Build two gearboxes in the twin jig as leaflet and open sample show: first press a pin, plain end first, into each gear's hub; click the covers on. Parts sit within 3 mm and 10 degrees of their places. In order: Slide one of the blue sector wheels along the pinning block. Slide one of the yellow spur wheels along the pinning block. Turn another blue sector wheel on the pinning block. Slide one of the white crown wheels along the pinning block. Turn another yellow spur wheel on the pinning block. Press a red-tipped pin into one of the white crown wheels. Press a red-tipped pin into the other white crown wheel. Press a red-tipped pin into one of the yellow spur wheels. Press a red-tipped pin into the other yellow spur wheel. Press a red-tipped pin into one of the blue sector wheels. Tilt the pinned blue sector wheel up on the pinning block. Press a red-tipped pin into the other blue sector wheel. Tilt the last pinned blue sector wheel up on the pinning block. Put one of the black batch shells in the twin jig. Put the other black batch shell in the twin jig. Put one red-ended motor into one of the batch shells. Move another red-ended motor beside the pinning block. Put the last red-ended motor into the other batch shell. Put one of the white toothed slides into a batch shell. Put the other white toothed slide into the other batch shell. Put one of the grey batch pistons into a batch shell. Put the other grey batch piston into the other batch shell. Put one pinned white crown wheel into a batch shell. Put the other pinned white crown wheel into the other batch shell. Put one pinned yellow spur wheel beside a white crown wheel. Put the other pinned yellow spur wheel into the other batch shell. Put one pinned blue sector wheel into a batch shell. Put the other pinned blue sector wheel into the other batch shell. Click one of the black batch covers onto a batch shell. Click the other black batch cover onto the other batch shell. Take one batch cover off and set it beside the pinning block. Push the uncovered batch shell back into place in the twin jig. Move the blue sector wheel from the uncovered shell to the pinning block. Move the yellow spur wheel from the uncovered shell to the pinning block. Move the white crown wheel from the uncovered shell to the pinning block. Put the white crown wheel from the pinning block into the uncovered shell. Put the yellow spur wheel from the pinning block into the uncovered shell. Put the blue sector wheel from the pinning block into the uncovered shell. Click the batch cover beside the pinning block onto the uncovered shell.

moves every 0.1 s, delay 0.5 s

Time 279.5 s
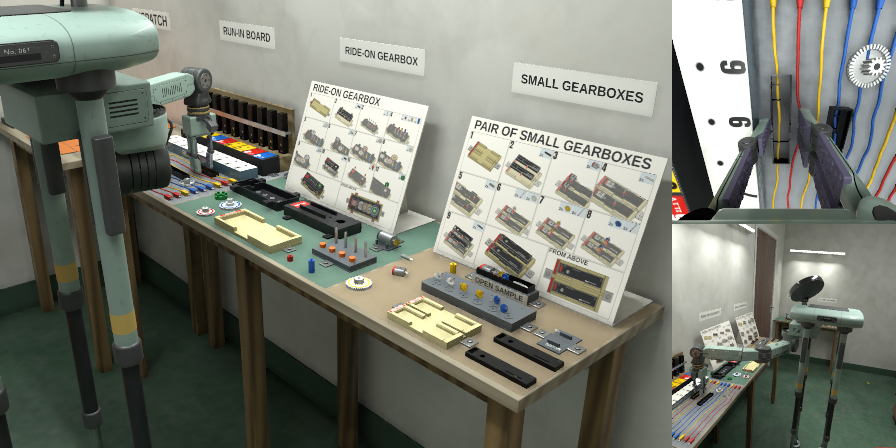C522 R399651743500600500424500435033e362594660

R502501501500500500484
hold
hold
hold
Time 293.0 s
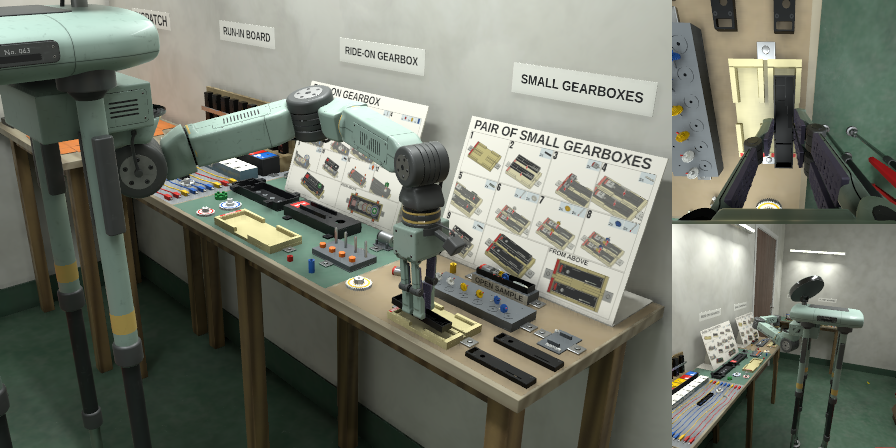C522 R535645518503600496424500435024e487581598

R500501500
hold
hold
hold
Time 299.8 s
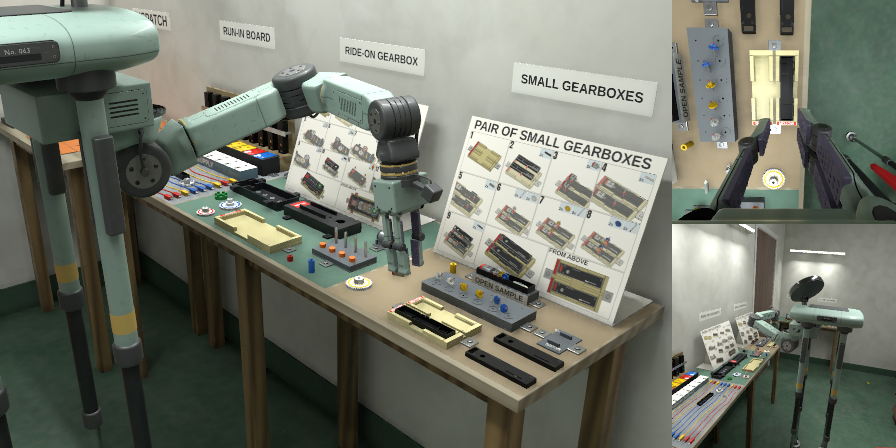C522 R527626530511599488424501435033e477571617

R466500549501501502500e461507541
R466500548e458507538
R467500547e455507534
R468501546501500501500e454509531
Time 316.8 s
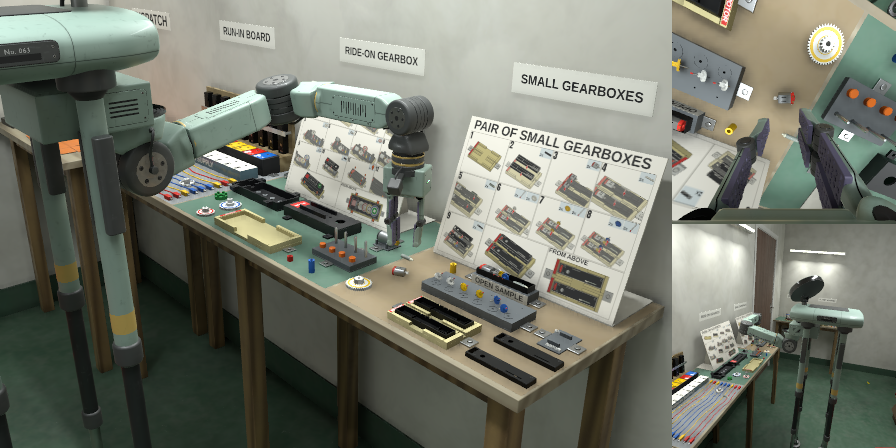C522 R533639576500600500410500543036e467583638

R492519485
R496519491500498500500
R498516496
R499512499
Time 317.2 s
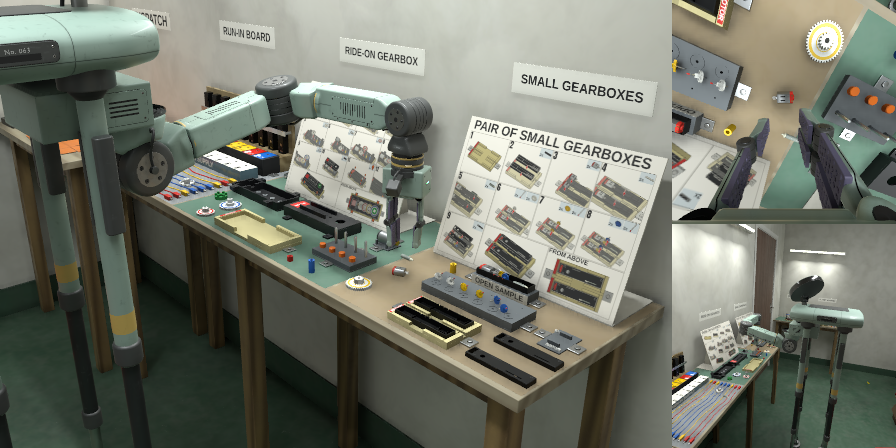C522 R532640575500600500410500543036e467583638

R500508499
R500507500
hold
hold
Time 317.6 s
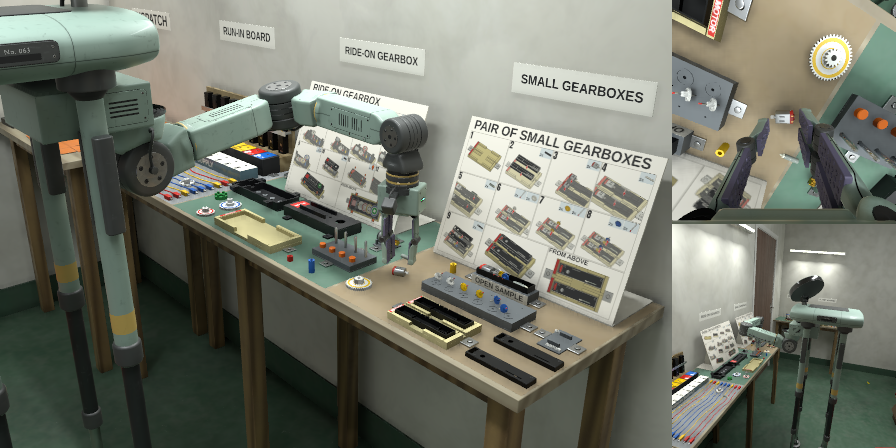C522 R530648571500600500409500541036e468586637

hold
R500500500500500500479
hold
hold
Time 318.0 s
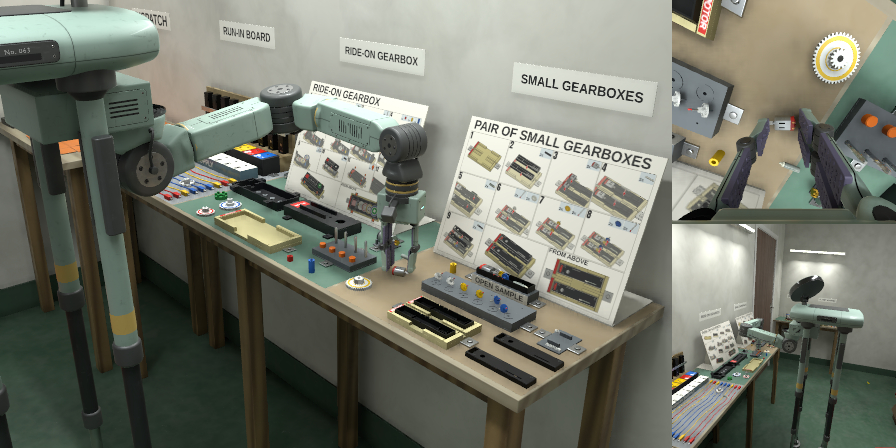C522 R530651571500600500409500541036e468587637

hold
hold
hold
hold
hold
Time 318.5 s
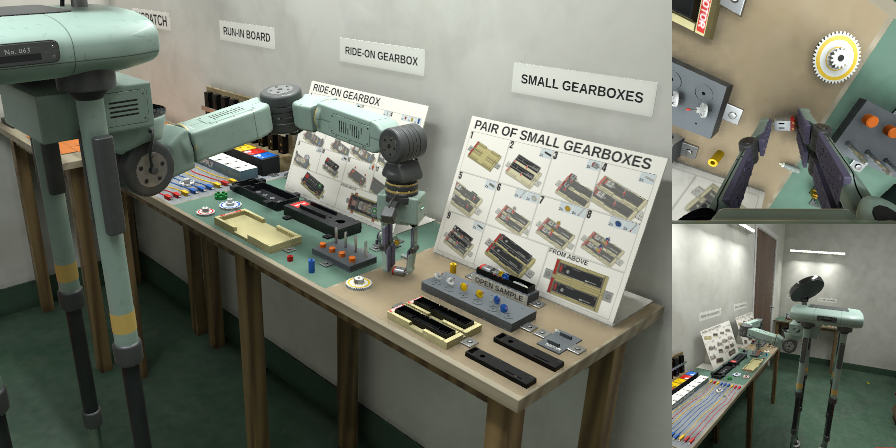C522 R530651571500600500409500541026e468587637

hold
hold
R500487498500502500500
R500475494501503501500
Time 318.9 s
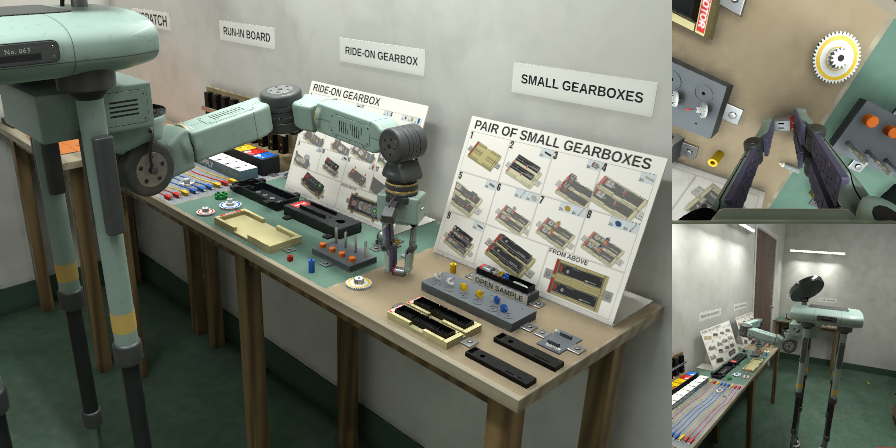C522 R530651571500600500409500541024e468587637

R500472479501507501500
R500477462501512501500
R500486449502514502500
R500494445502515502500
R500500445501514501500
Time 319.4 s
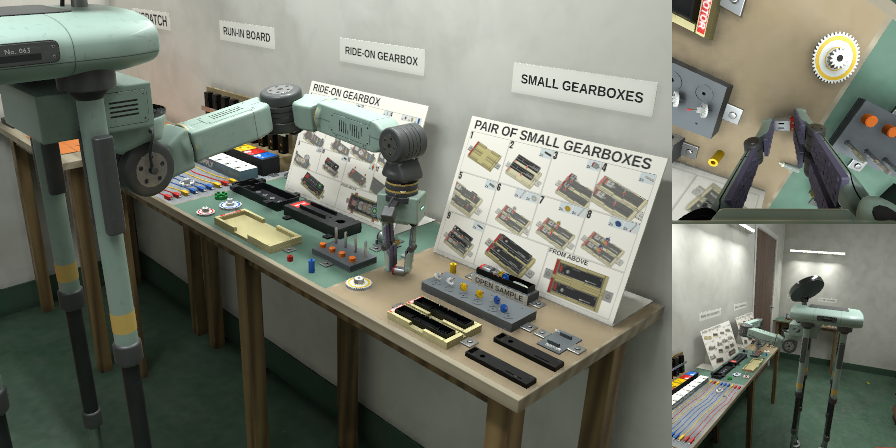C522 R530647570500600500409500542024e469585636

R499501446501514501500
R499502446501514502500
R500504450501513502500
R500511467500509501500
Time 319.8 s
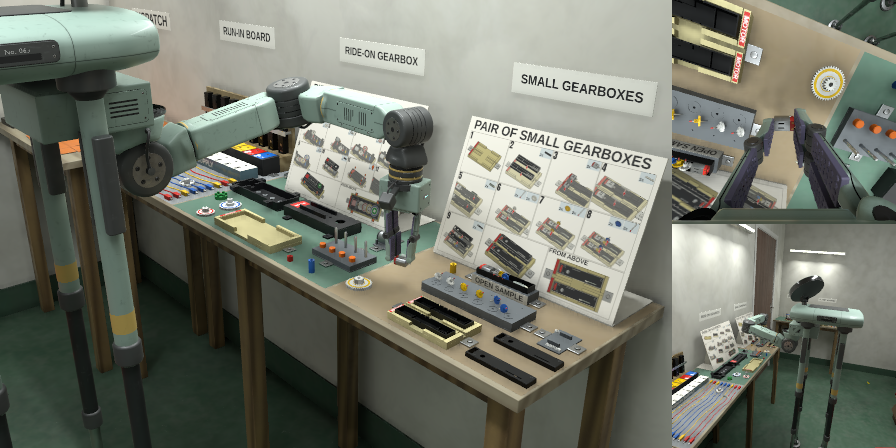C522 R530639554498600503418497557024e478581622

R500515483500506500500
R500512496499503500500
hold
hold
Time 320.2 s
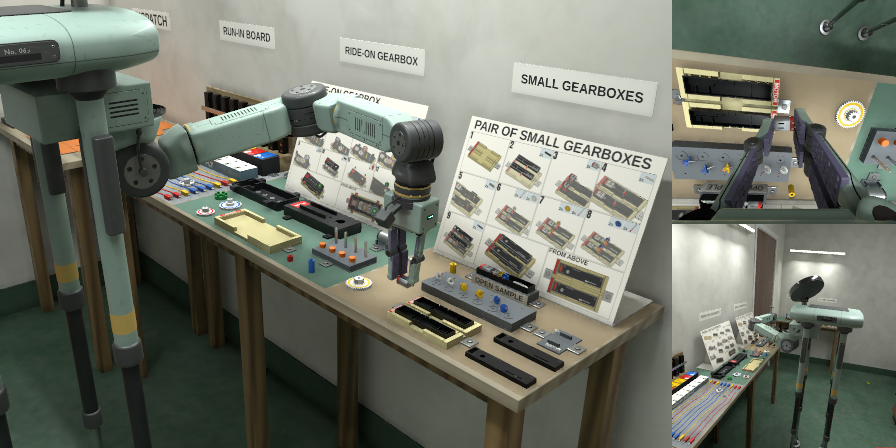C522 R530640531496600505431493572024e486583603

hold
hold
hold
hold
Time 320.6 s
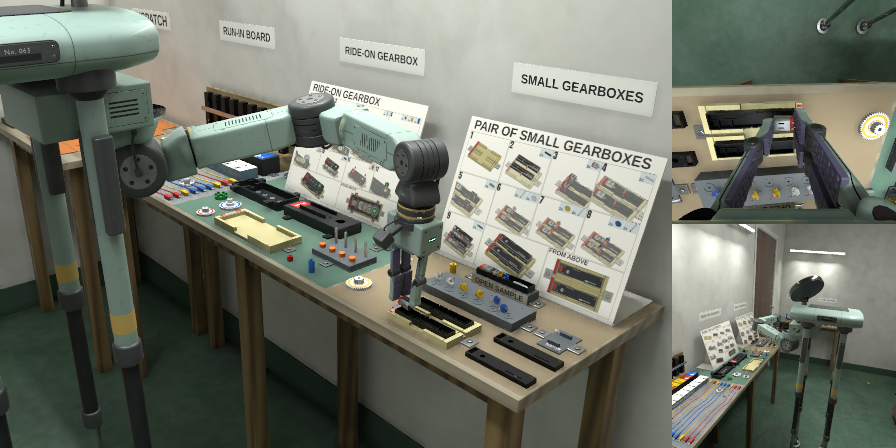C522 R530644525495600506437493577024e487585599

R501503500
R501506500500499501500
R501507500
R500506500
R500505500
R500505500
hold
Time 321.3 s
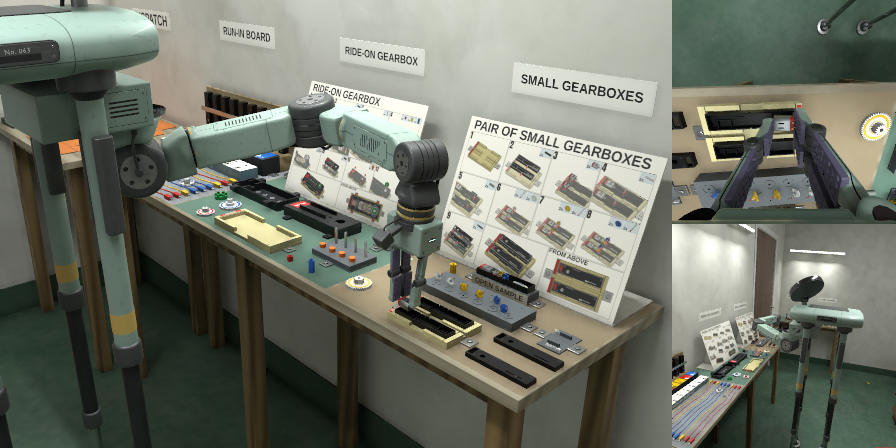C522 R530645525495600505437493577024e487586599

hold
R500504501499500499500
R500506501497500498500
R499508501496500497500
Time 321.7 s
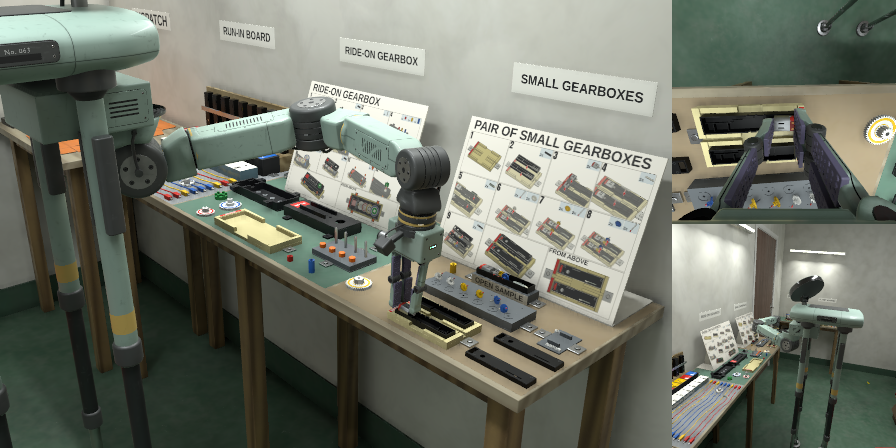C522 R530647525494600505436492577024e488587599

R499510501497500497500
R499508501498500498500
hold
hold
R500504501
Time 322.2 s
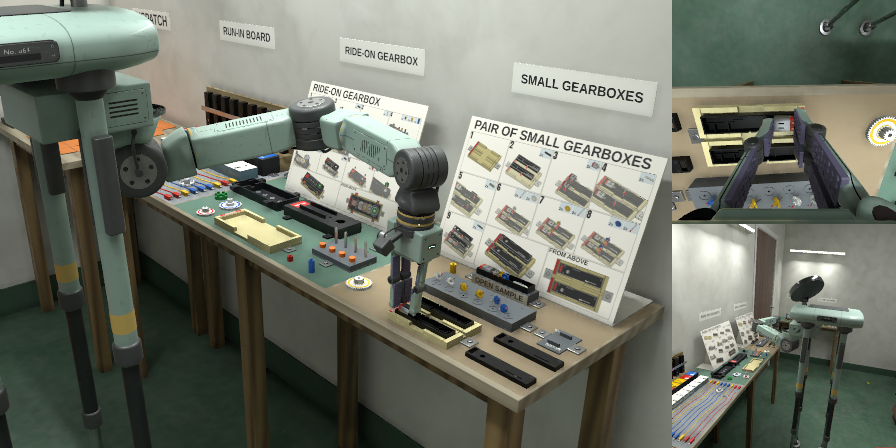C522 R530648525496600502436496577024e487587602

R500501501500500501511
R500500501
hold
hold
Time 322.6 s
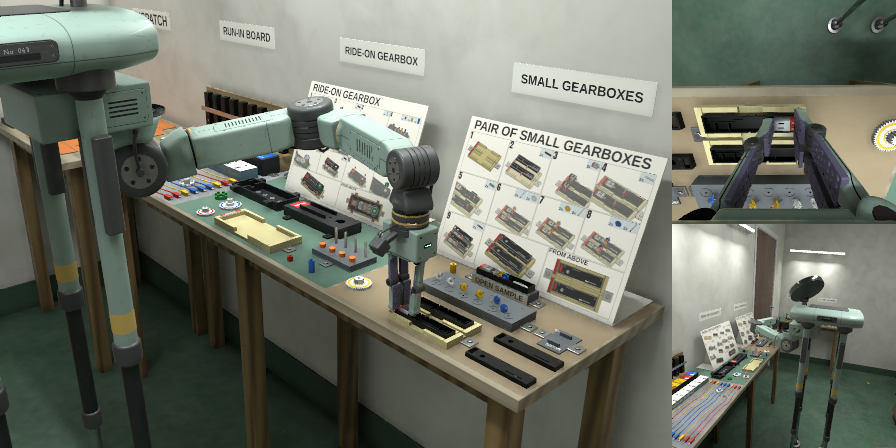C522 R530648525500600500436500577024e486588604

R500499500
R500496500
R500492499
R500488499
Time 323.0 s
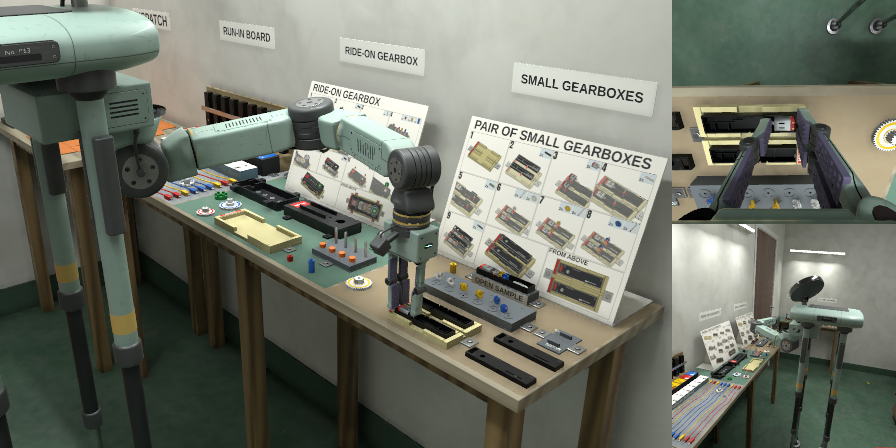C522 R530648525499600500436499577035e486588604

R500485500
R501486500
R501489500
R500495500
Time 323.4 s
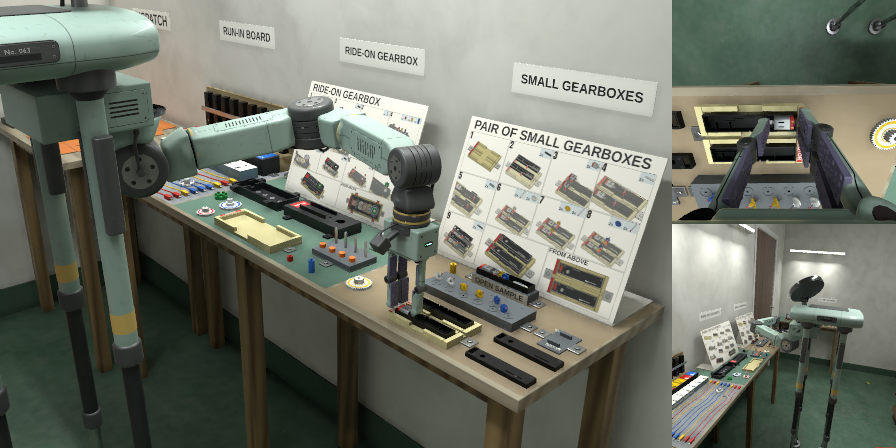C522 R530647525499600500436499577035e486587604

hold
hold
R500500500
R499498501500500500493
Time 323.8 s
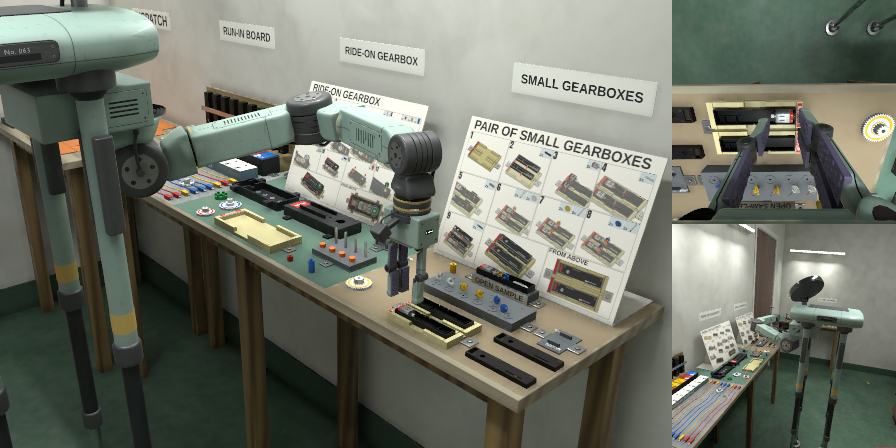C522 R530641525499600500436499577035e486584604

R497491507
R493484516501500500500
R486482531501500499500
R480484543
R477487549501500499500
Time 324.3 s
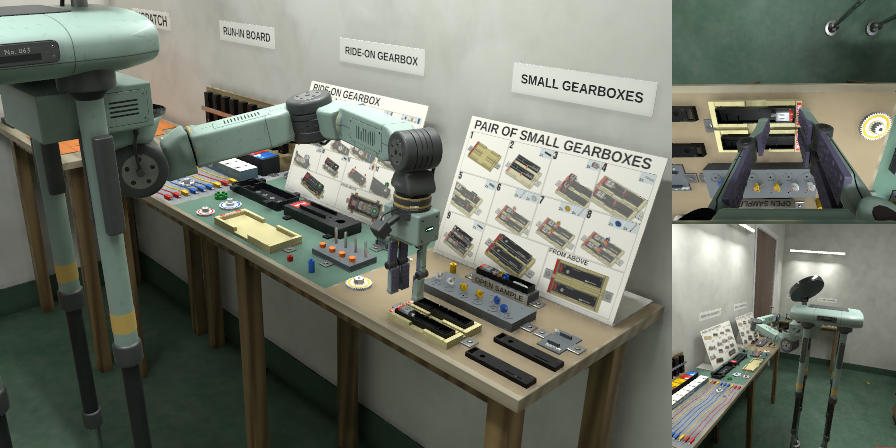C522 R530641525499600500436499577035e486584604

R476488549
R475490548501501500500
R474492549501501500500
R473495548501500499500
